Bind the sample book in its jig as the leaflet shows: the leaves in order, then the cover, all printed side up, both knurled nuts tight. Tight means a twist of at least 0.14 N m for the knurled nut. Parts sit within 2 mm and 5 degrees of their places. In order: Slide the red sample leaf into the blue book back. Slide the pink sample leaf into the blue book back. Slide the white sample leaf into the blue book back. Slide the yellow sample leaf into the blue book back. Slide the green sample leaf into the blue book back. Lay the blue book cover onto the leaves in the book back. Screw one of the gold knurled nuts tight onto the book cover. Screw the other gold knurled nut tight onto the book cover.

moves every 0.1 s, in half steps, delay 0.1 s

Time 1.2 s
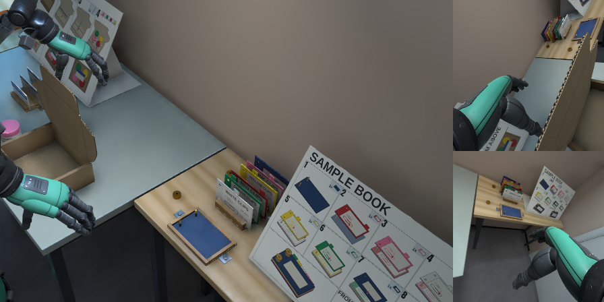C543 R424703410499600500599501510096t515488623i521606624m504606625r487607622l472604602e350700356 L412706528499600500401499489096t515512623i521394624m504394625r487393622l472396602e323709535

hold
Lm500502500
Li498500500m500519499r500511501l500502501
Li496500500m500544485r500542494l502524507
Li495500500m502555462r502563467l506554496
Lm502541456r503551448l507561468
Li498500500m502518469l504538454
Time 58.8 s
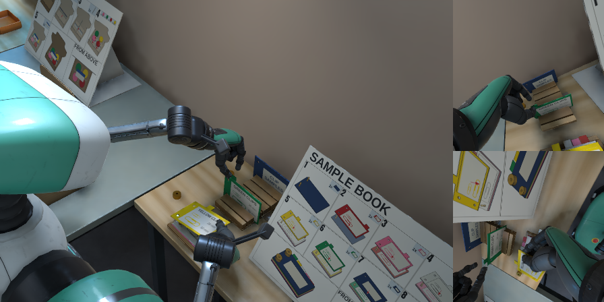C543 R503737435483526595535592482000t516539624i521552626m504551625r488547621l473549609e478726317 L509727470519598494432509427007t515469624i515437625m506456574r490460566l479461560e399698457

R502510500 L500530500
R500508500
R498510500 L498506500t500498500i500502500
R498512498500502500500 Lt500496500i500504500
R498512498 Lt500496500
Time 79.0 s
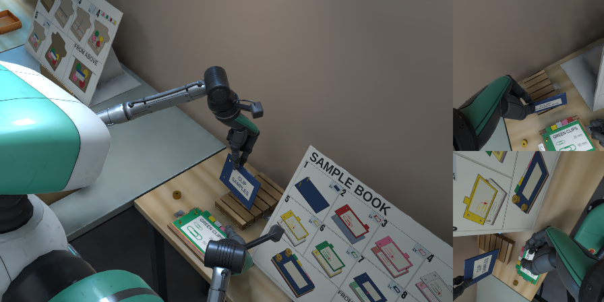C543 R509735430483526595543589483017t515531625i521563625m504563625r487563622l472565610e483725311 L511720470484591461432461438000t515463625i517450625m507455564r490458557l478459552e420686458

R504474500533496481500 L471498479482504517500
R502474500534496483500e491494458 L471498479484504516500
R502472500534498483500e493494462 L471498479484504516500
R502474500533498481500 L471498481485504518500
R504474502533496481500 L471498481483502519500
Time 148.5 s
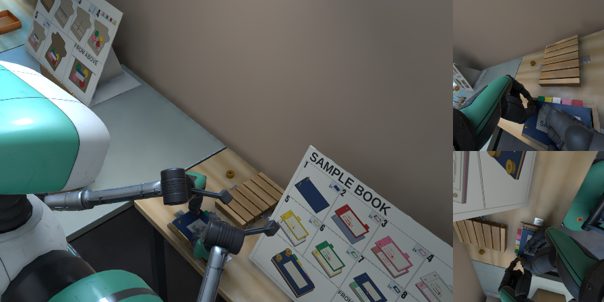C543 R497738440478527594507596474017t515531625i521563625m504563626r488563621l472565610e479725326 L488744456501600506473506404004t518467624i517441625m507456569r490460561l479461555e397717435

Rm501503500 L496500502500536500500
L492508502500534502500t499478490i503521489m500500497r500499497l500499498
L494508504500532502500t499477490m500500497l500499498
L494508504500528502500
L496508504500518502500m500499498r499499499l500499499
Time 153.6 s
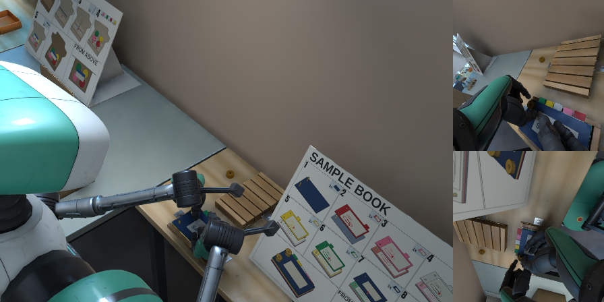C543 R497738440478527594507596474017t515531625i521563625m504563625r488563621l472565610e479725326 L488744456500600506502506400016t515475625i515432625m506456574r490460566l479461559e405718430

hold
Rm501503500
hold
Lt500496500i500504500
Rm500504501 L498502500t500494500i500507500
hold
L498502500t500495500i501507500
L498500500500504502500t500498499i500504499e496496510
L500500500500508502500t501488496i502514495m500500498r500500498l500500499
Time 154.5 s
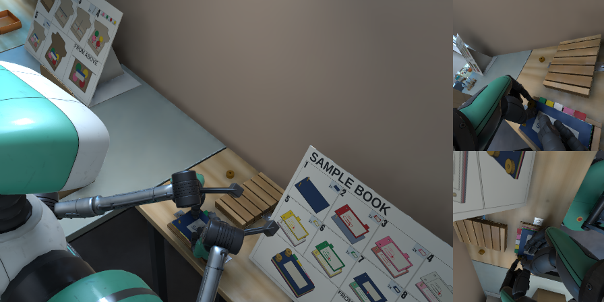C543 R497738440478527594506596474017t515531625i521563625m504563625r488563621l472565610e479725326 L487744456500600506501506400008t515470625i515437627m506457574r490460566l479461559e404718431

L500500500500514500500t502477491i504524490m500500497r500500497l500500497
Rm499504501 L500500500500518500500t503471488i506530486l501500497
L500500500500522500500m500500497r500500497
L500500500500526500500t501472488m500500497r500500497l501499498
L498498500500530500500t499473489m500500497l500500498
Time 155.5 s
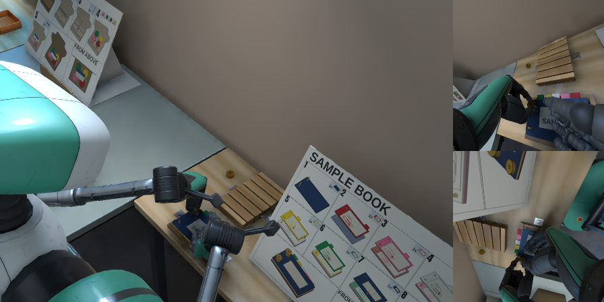C543 R497738440478527594507596474017t515531625i521563625m504563625r488563621l472565610e479725326 L487744456502600506459506409004t520467624i515440625m507456566r490460558l479460553e392716438

L496500502500530500500
hold
L496498502498508500500t493474489m500499498r499499499l500499499
Rm500503500
L498500502500500500500
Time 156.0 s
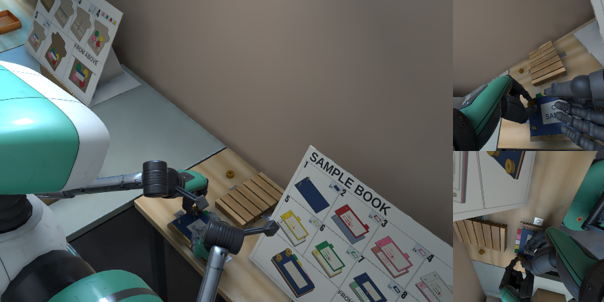C543 R497738440478527594506596474017t515531625i521563625m504563626r488563621l472565610e479725326 L487744456503600504444505417004t521466624i515439626m507455563r490459557l478458551e388714440

Lt492474489r500498499
hold
L498500502500502500500
L498500502500512502500
L498500502500522502500e483484521
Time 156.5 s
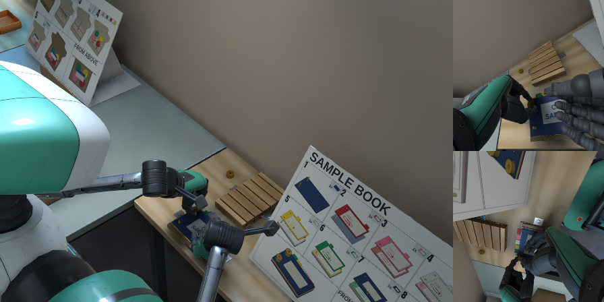C543 R497738440478527594506596474017t515531625i521563625m504563625r488563621l472565610e479725326 L487744456503600505442506419005t518467624i515439626m507455562r490457556l478458551e387714441

L500500502500528500500
L500500502500528500500t494474488i506531485
L500500500500522500500
Rm500504501 L500498500500514500500
L500500500500510500500
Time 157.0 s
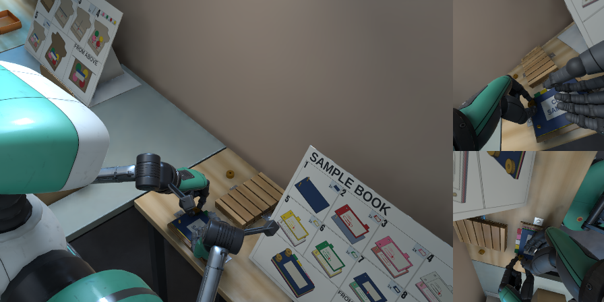C543 R497738440478527594507596474017t515531625i521563625m504563625r488563621l472565610e479725326 L487744457504600504427506432005t518467624i515439626m507455562r490457556l478458551e383710445

L500500500500510500500
L500498500500510500500
L500498500498508500500t493474489
hold
hold
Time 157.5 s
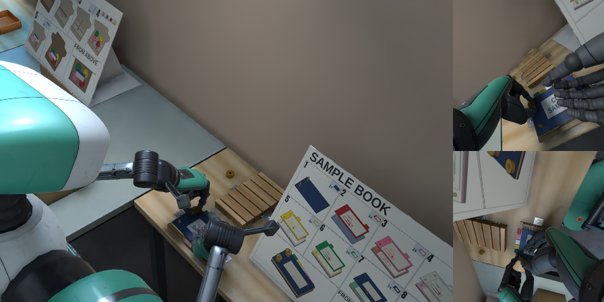C543 R497738440478527594507596474017t515531625i521563625m504563625r488563621l472565610e479725326 L487744457504600503423505436005t518467624i515439626m507455562r490457556l478458551e382709446

L500500500500502500500
hold
L500500500500508500500
L500500500500516500500
Rm499503500 L500500500500522500500
L500498500500522500500
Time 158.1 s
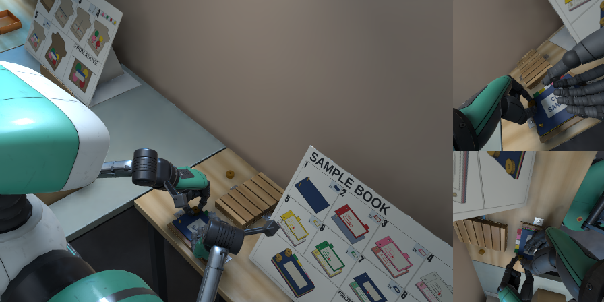C543 R497738440478527594507596474017t515531625i521563625m504563625r488563621l472565610e479725326 L487744457504600503418505443005t517467624i515439626m507455562r490457556l478458551e380708447

R500500500500500500500 L500500500500500500500t492473489
hold
Rm500504501
hold
hold
Rm500502500 L500500500500500500500t497475490i505530486
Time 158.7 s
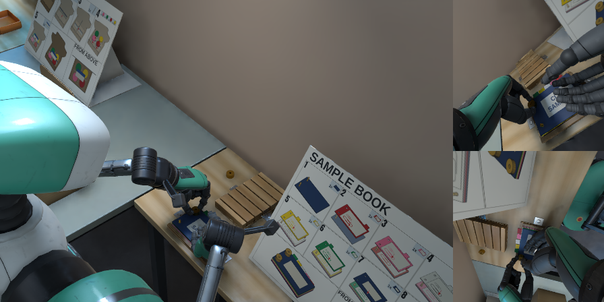C543 R497738440478527594507596474018t515531625i521563625m504564625r488563621l472565610e479725326 L487744457504600503418505443005t515468624i515439626m507455562r490457556l478458551e380708447

Rm500501500 L500500500500490500500t497487496i503515495
L500500500498478500500t500501500i499500500
L500500500498472498500i499499500
Rm501501500 L500496502500474498500t500502500i499499500
L502478504500482500500t500502500i500498500
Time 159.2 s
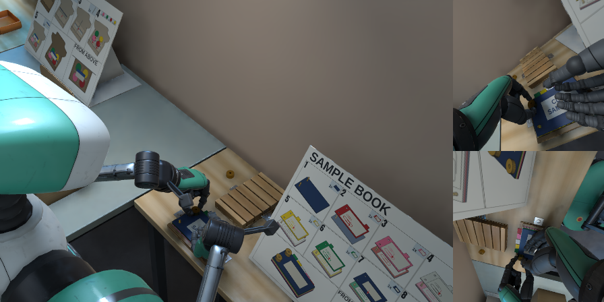C543 R497738440478527594507596474017t515531625i521563625m504564625r488563621l472565610e479725326 L487744457505600503428505431008t515470624i515437626m507455562r490457556l478458551e382710444

Rm500501501 L508462514t500503500i500497500
Rm500501501 L527470543498490502500t500507500i500492500m500500502r500501502l500501501
L546492575498486502500m500501507r500502506l501502505
Rm500499500 L559504594498482502500m500501505r500502504l500502504
L561508600498482502500m500500506r500502507l501502506
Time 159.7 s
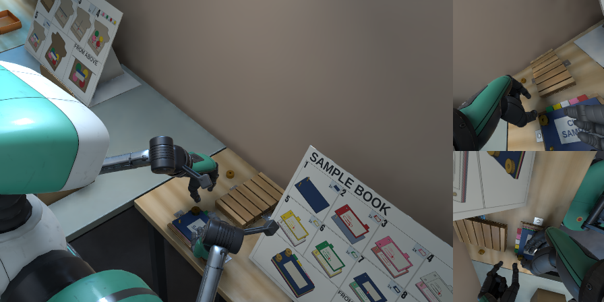C543 R497738440478527594506596473017t515531625i521563625m504563626r488563621l472565610e479725326 L495740470502600502438503422019t515477624i515429626m507456568r490459560l478460554e395710446

L561508600498480502500i500500499m500500506e580474516
L557508598498480502500m500500502r500501505l501500504
Rm500501500 L548506583498484502500m499500502r500500502l500500502
L538504561500488500500m499500502
L521500533m500500502
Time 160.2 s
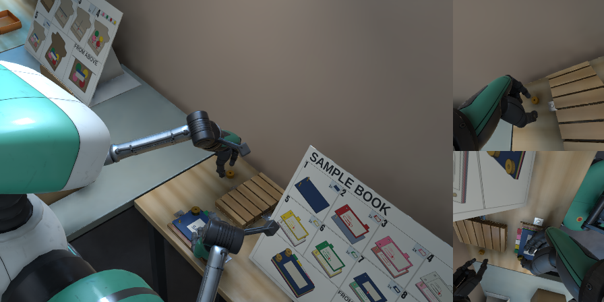C543 R497738440478527594506596473017t515531625i521563625m504563626r488563621l472565610e479725326 L508742491500600499450499413020t515477624i515429625m506456572r490460566l479461559e414703448

L506500514m500500502
Rm500501500
L500500500500500500500
L500500500
hold
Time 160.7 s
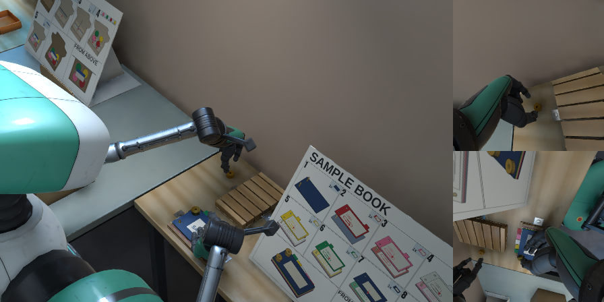C543 R497738440478527594507596474017t515531625i521563625m504563625r488563621l472565610e479725326 L509742493500600500451500413020t515477624i515429625m506456574r490460566l478461559e415702448

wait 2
L498516500500498500500
Rm499501500 L498534500
L498540498
L500532500
Rm500502500 L500520500
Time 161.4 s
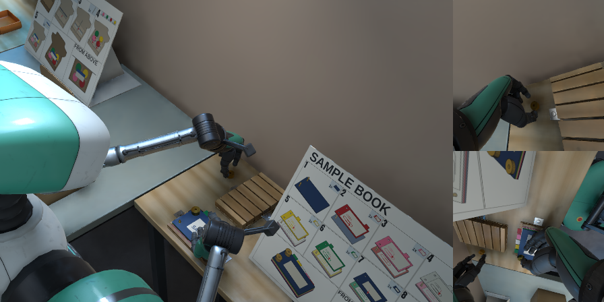C543 R497738440478527594507596474017t515531625i521563625m504562625r488563621l472565610e479725326 L509747493500600500451500413020t515477624i515429625m506456574r490460566l478461559e415704447

hold
L500500498
Lt500497500i500501500
L500500500502500500500t500495500i500504500
Lt500495500
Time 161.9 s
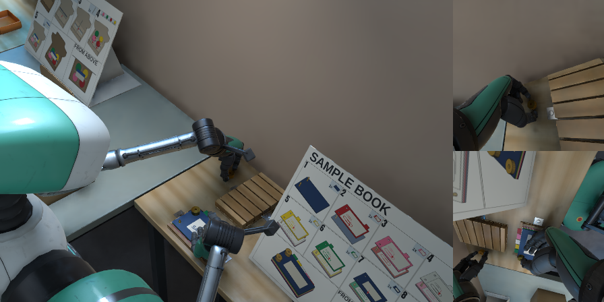C543 R497738440478527594507596474017t515531625i521563625m504563625r488563621l472565610e479725326 L509750493500600500451500413018t515476624i515429625m506456574r490460566l478461559e415704447

Lt500495500i500504500
Lt500496500i500504500
Rm501502501 Lt500496500i500504500
Lt500496500i500504500
Lt500496500i500504500
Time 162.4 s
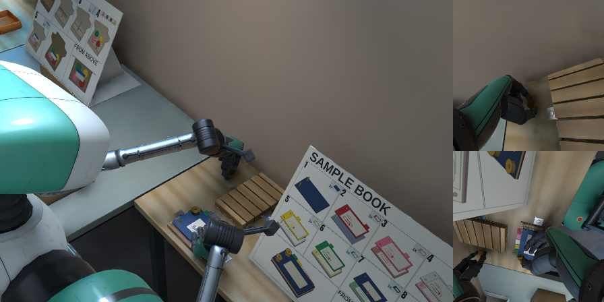C543 R497738440478527594506596474017t515531625i521563625m504563625r488563621l472565610e479725326 L509750493500600501451500413009t515469625i516435625m506456574r490460566l478461559e415704447

Lt500499500i500501500
Lt500495498i500505498m500500499r500500499l500500499
Rm500501500 Lt501490497i501509497m500500497r500500497l501500497
Lt501489496i501510497
Lt501489497m500500497r500500497l501499497
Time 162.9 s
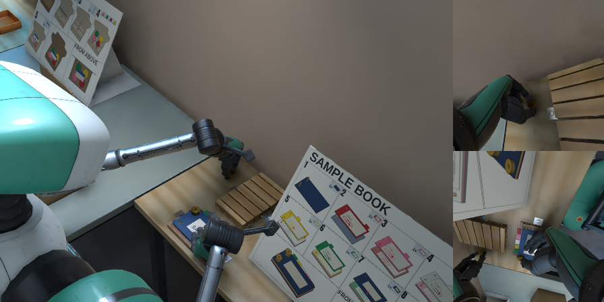C543 R497738440478527594506596473017t515531625i521563625m504563625r488563621l472565610e479725326 L509750493500600501451500413006t515468624i515437625m506456573r490460564l479461558e415704447

Rm499501500 Li501510497m500500497r500500497l501499497
Lm500500497
Lm500500497r500500497l500500498
hold
Lm500500497r500499497l500500498
hold
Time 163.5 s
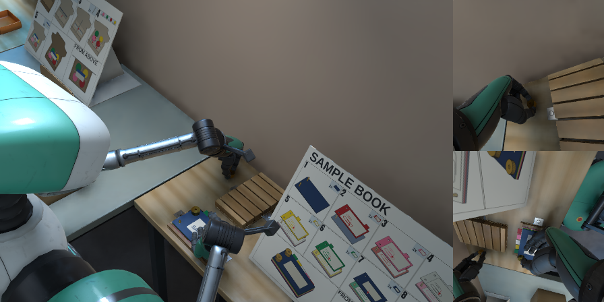C543 R497738440478527594507596474017t515531625i521563625m504563625r488563621l472565610e479725326 L509750493500600501451500413006t515467624i515437625m506456568r490460559l479460553e415704447

Lm500500497l500499498
Lm500500497r499499499
Rm500501500
hold
L500498500m500499499r500499499l500499499
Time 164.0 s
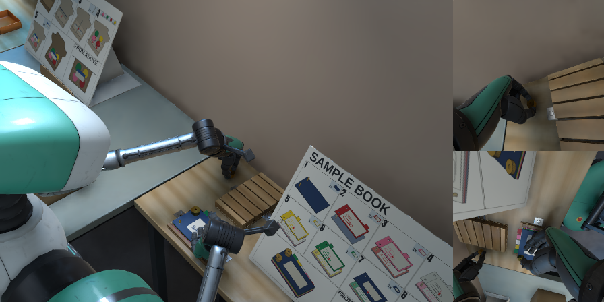C543 R497738440478527594507596473017t515531625i521563625m504563625r488563621l472565610e479725326 L509750493500600501451500413006t515467624i515437625m506455563r490458556l478459551e415704447

hold
L500498498
L498498498
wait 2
Rm501502501 L500474500
L498450496500498500500
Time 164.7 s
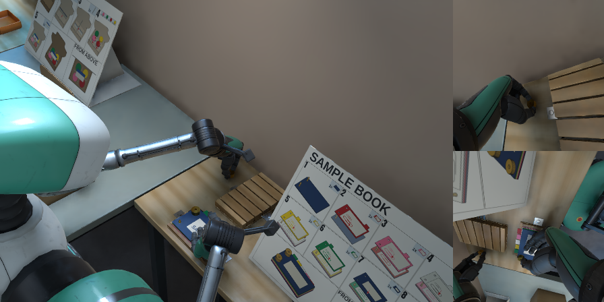C543 R497738440478527594507596473017t515531625i521563625m504563625r488563621l472565610e479725326 L509750493500600501451500413006t515467624i515437625m506455563r490458556l478458550e415704447

L485438480500490500500
L467450457498480500500
Rm500501500 L452472435498472500500e470522491
L444494424500464500500e467528481
Rm499501500 L440506418500462502500
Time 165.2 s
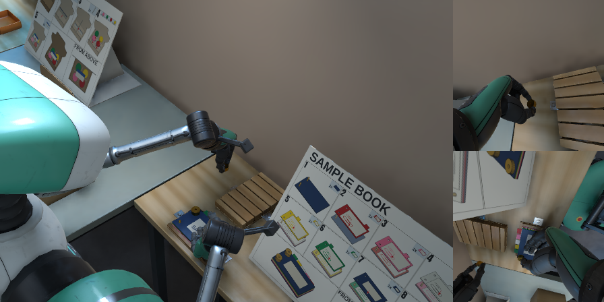C543 R497738440478527594506596473017t515531625i521563625m505563626r488563621l472565610e479725326 L503738485501600500462501407006t515467624i515437625m506455563r490458556l478458550e411706447

L437506416498462502500
L437508414498462502500
Rm500501500 L437508416498460502500
L442506422498464502500
L450504425500468502500e492534440
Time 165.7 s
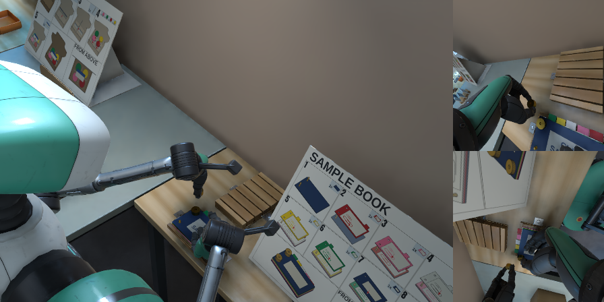C543 R497738440478527594507596474017t515531625i521563625m504563625r488563621l472565610e479725326 L487739465501600501495501400006t515467624i515437625m506455563r490458556l478458550e403714438

L456506435500470502500e503550392
L462506445498474502500e508550366
L471506465498482502500e507530398
L486502484e503510454
hold
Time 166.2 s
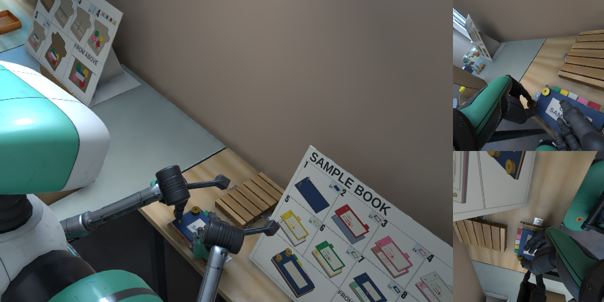C543 R497738440478527594507596474017t515531625i521563625m504563625r488563621l472565610e479725326 L476740450500600500519500402006t515467624i515437625m506455563r490458556l478458550e403724414

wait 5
Rm499501500
hold
hold
R500502500m500501500 L508504496
L516508492
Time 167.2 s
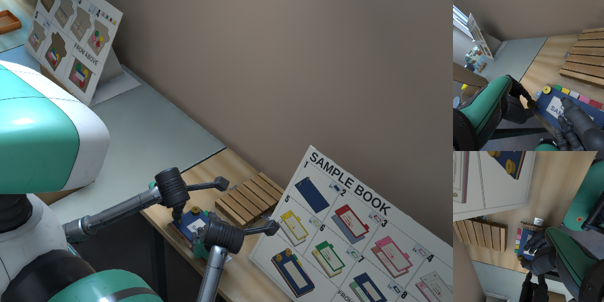C543 R497738440478527594507596474017t515531625i521563625m503563625r488563621l472565610e479725326 L476740450500600500519500402006t515467624i515437625m506455563r490458556l478458550e403724413

L514510492
L506510496
L500510498
Rm501503500 L500510500
hold
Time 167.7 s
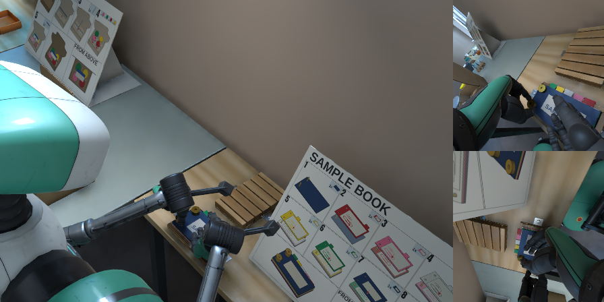C543 R497738440478527594507596473016t515531625i521563625m504562625r488563621l472565610e479725326 L478743448500600500519500402006t514467624i515437625m506455563r490458556l478458550e404724412

hold
Rm500503501 L500500500t503490497r500499500
hold
hold
Rm500503501 L500500500500522500500
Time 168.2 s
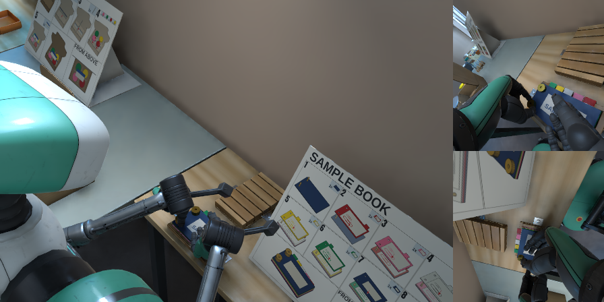C543 R497738440478527594506596473017t515531625i521563625m504563625r488563621l472565610e479725326 L478744448500600500519500402006t515467624i515437625m506455563r490457556l478458550e404724412

R500504500 L500500502500550500500
L498500502500580500500
L500498500500602500500e404488559
L500498500502614500500
L500498498500618500500t500490497
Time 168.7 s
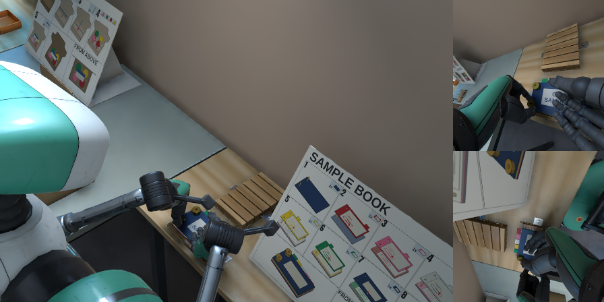C543 R497738440478527594507596473017t515531625i521563625m504563625r488563621l472565610e479725326 L478744449499600500460500408006t516467624i515437625m506455563r490457556l478458550e385722423

L500498498500618500500
L500498498498618498500
L500498498498618498500
L500498500498614498500
Rm499503501 L500498500498594498500
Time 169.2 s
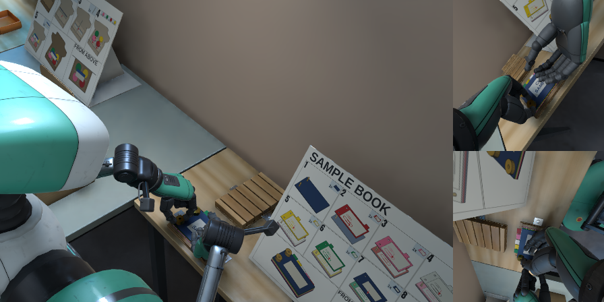C543 R497738440478528594507596473017t515531625i521563625m504563625r488563621l472565610e479725326 L478744448499600501401499488006t515467624i515437625m506455563r490457556l478458550e372708444

L500498500498564498500t501493498i501508498
L502498500498514498500t500497499i500503499
L500498500498466500500t499500500i500499500
Rm500503500 L500500498498424500500t500501500i500498500
L502500500500398500500i500497500
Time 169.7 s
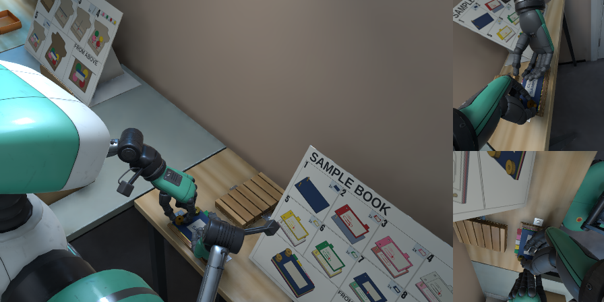C543 R497738440478528594507596473017t515531625i521563625m504563626r488563621l472565610e479725326 L478744448500600500400500508008t514469624i515436625m506455563r490457556l478458550e371707445

L502500502500384500500t501502500i500497500e526564421
L502498504500380500500i500498500
L500498502502378500500i500501500
L500498502502378500500t500497500i500501500m500502512r500503510l501503509
L500498502502378500500t500495500i500503500
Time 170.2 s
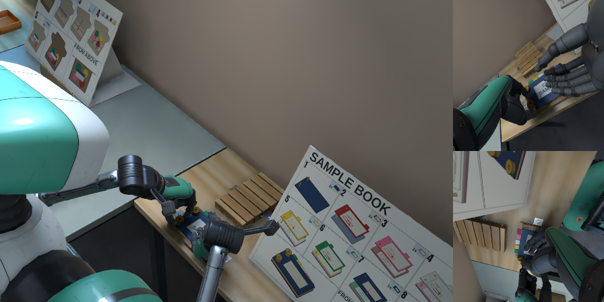C543 R497738440478528594507596473017t515531625i521563625m504563625r488563621l472565610e479725326 L478744448500600499439499421011t515471624i515434625m506455563r490457556l478458551e384722424

L502498502502384500500e606520439
L502498502502402502500t501501500i500503501
L500498502502432502500i500503501
L498498502502482502500i500504500
L498498502502530502500t500496499i500503499
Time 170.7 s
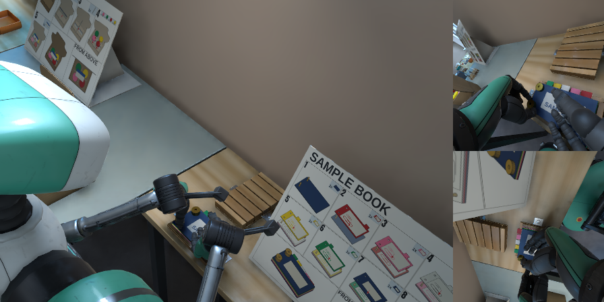C543 R497738440478528594507596473017t515531625i521563625m504563625r488563621l472565610e479725326 L478744448500600500513500401009t515470625i515437626m506457574r490460566l479461559e401724414

L498500500500574500500t500492498i501507497m500500498r500500499l500499499
L500500500500602500500t501488497i502510497m500500497r500500497l501500497e404488557
L498500500500614500500t501488497i502511497m500500497
L498498500500618500500m500500497r500500497l501500497
L500498498500618498500t500489497m500500497r500500497l500500497
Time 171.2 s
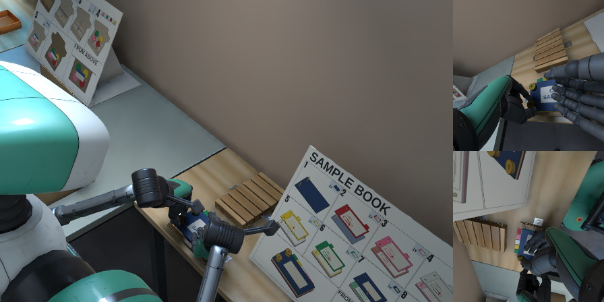C543 R497738440478528594507596473017t515531625i521563625m504563625r488563621l472565610e479725326 L478744449499600500451500413006t516468624i516439625m507457572r490460564l479461557e385722424

L500500498500618498500m500500497
Rm500503501 L500500498498618498500m500500497r500500497l500500498
L498498500498614500500
L500498502498594498500i502512496m500500497r500499497l500499498
Rm500503500 L500498502498568498500
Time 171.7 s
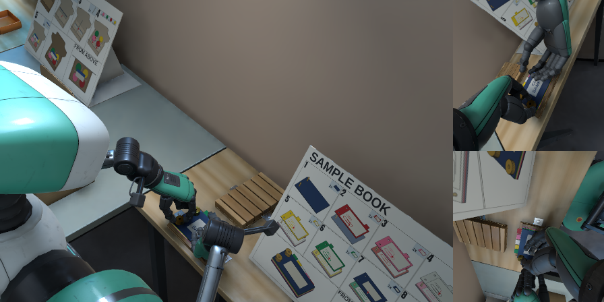C543 R497738440478528594507596473017t515531625i521563625m504563626r488563621l472565610e479725326 L478744448499600501400499506005t515468624i516438626m507456567r490460559l479461553e372706447

L500498500498538498500m500500497
Li501511497m500500497r500499498l500499499
hold
hold
L502498500500478500500t500495498i501506498m500499500
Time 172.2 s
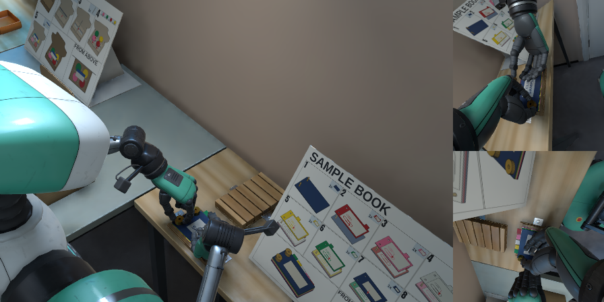C543 R497738440478528594507596473017t515531625i521563625m504563625r488563621l472565610e479725326 L478744448501600500404501529006t515468624i515438626m507456563r490459556l478459551e373704449

L502500500500450500500t501500500i501500500m500500501r500500501
L502500500500420500500t500501500i500499500
L500500500500398500500t501501500i500498500
L500500500500384500500t501501500i500498500
L502500502500380500500t501502500i500497500
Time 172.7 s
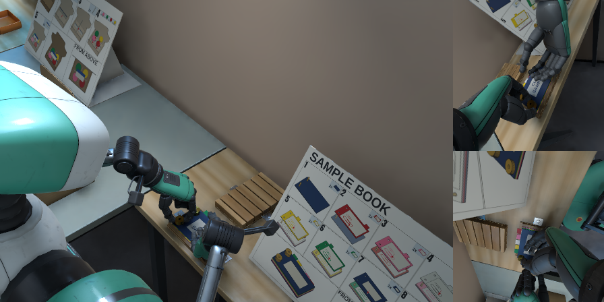C543 R497738440478528594507596473017t515531625i521563625m504563625r488563621l472565610e479725326 L478744448500600500402500480009t515470624i516437626m507456564r490459557l478459551e371709442

L502500502500382500500t500503500i499497500
L500500502502382500500t500497500i500504500m499500510r500501509l501502508
L500500500502382502500t499495500i500506500
Rm500504501 L502498500500384502500
L502498498500404502500t500500499i500507500
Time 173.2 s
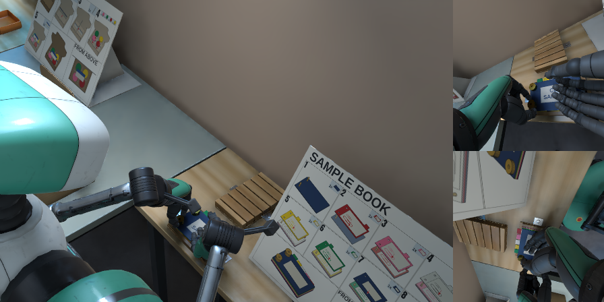C543 R497738440478528594507596473017t515531625i521563625m504563625r488563621l472565610e479725326 L478744449501600500477500403008t514470625i516438626m506457573r491460565l479461559e394724419

L502498500502434502500t502496499i501505499
L500500500502484502500t502491498i501509497m500500498r500500498l500499499
L500500500500532502500t502486497i502512495m500500497r500500497l500500497
L500500500500576502500e429494544
L500500500500602502500i502512496m500500497r500500497l501500497
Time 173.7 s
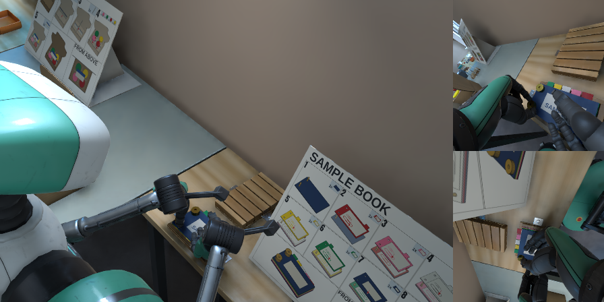C543 R497738440478528594507596473017t515531625i521563625m504563625r488563621l472565610e479725326 L478744449500600500497500400006t515469624i515439626m506456572r491460564l479461557e395724418

L498500500500616500500m500500497r499500497
Rm500503501 L500500498500618500500m500500497l501499498e400460577
L500500498500618500500m500500497r500500497l500500498
L500500498500618500500
L498500500498618498500t500489497m500500497r500499497l500500498
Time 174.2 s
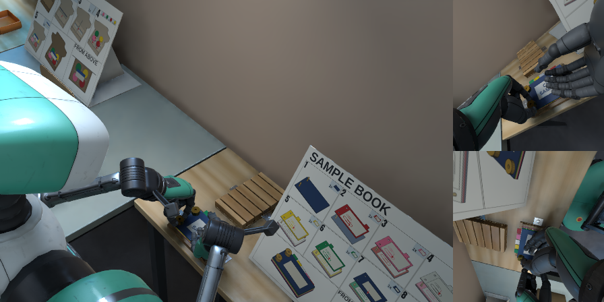C543 R497738440478528594507596473017t515531625i521563625m504563626r488563621l472565610e479725326 L478744448499600501414499449006t516468625i515439626m506456568r490460560l479461554e374714438

Rm499502500 L498500500498614498500
L500498502498594498500m500500497r500499498l500499498
L500498502498566498500t500492498i502510497l500499499
L500498500498516498500t500497499i501503499m500500501r500500501l500500501
L500500500498468500500t499500500i500499500
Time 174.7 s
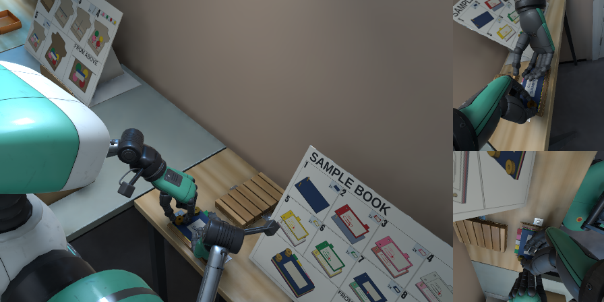C543 R497738440478528594507596473017t515531625i521563625m504563625r488563621l472565610e479725326 L478744449500600501403500524006t516469625i516439626m506456564r490459557l479460552e372704449

Rm500503500 L500500500498424500500t499501500i499498500
L500500500500398500500t500502500i499498500e502550442
L502500500500386498500t501502500i499498500
L502500502500382498500t501505500i500495500m500500501r500501501l500500501
L502500502500380500500t500503500i500496500m500501503r500500503l500501503
